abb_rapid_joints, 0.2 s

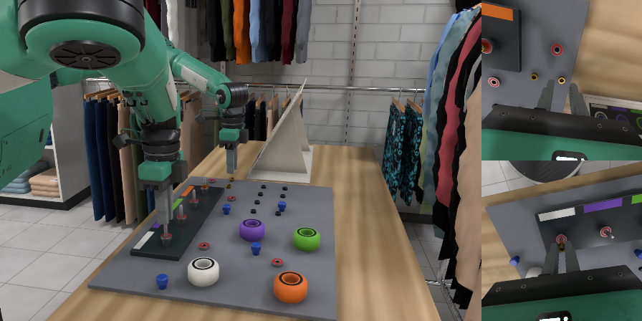R joints 111 32 -121 127 -87 64 -73, 427 -114 80, 0 0 -100, 31 95 0, 12. L joints 96 46 -109 102 -89 75 -143, 587 250 53, 0 0 -100, 30 96 0, 27. Torso joints 553. Base. Camera 503 -834 421, 10 95 -30, 100 -10 1
T_ROB_R: MoveAbsJ [111.1,32.3,-120.7,126.9,-86.6,64.2,-73.1], vmax, fine, tool0;
T_ROB_R: g_MoveTo 11.9;
T_ROB_L: MoveAbsJ [96.4,46.5,-109.1,101.7,-88.9,75.0,-142.9], vmax, fine, tool0;
T_ROB_L: g_MoveTo 26.9;
Set_torso [552.9];
Set_base [0.0,0.0,0.0];

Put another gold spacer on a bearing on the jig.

T_ROB_R: MoveAbsJ [108.9,31.8,-121.9,126.4,-89.4,63.1,-72.2], vmax, fine, tool0;
T_ROB_R: g_MoveTo 0.0;
T_ROB_L: MoveAbsJ [94.9,46.2,-109.5,101.2,-90.0,73.7,-142.7], vmax, fine, tool0;
